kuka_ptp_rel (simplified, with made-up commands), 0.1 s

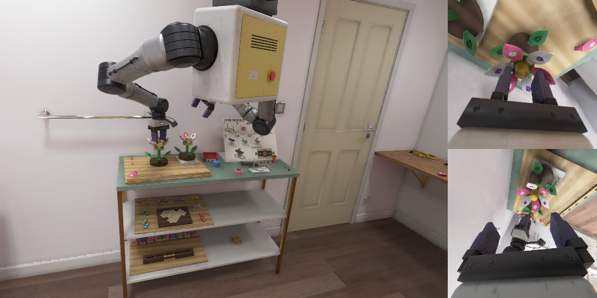R joints 7 29 -11 134 39 -101 -53, 408 -225 1024, 39 26 -88, -92 7 -38, 94. L joints 72 9 -108 79 75 -67 -103, 492 -20 879, 0 0 -100, 0 100 0, 39. Torso joints 775. Base. Camera -567 759 1280, 59 -74 -32, -76 -64 8

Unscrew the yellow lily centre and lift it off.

L: PTP_REL {A1 -0.31, A2 -0.14, A3 -0.08, A4 -0.40, A5 -0.16, A6 0.21, A7 -0.13}
